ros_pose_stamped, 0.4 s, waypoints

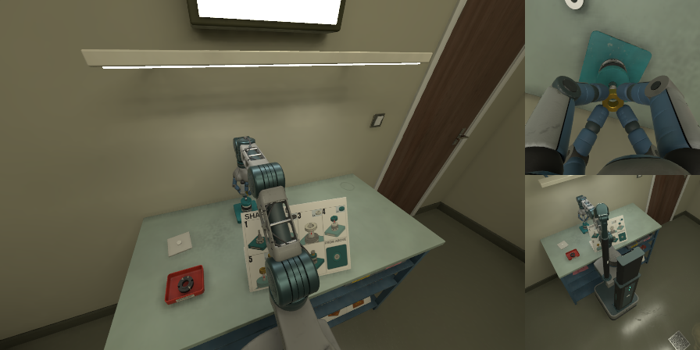R 712 -5 153, 0 0 -100, 42 91 0, 22, tips 0 -19 157, 20 0 157, 0 21 158, -21 0 157. Base. Camera 24 135 727, 79 -26 -56, -32 -95 0
pose: {position: {x: 0.7118, y: -0.0047, z: 0.1527}, orientation: {x: 0.216, y: 0.976, z: 0.000, w: 0.000}}
gripper: {position: 0.0218}
thumb: {thumb_x: 0.0000, thumb_y: -0.0195, thumb_z: 0.1568}
index: {index_x: 0.0205, index_y: 0.0000, index_z: 0.1570}
middle: {middle_x: 0.0000, middle_y: 0.0213, middle_z: 0.1575}
ring: {ring_x: -0.0206, ring_y: 0.0000, ring_z: 0.1567}
base: {forward: 0.0000, left: 0.0000, turn_left: 0.000}

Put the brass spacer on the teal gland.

pose: {position: {x: 0.7105, y: -0.0040, z: 0.1392}, orientation: {x: 0.216, y: 0.976, z: 0.000, w: 0.000}}
gripper: {position: 0.0067}
thumb: {thumb_x: 0.0000, thumb_y: -0.0111, thumb_z: 0.1529}
index: {index_x: 0.0083, index_y: 0.0000, index_z: 0.1510}
middle: {middle_x: -0.0010, middle_y: 0.0071, middle_z: 0.1505}
ring: {ring_x: -0.0103, ring_y: 0.0000, ring_z: 0.1517}
base: {forward: 0.0001, left: 0.0000, turn_left: 0.000}
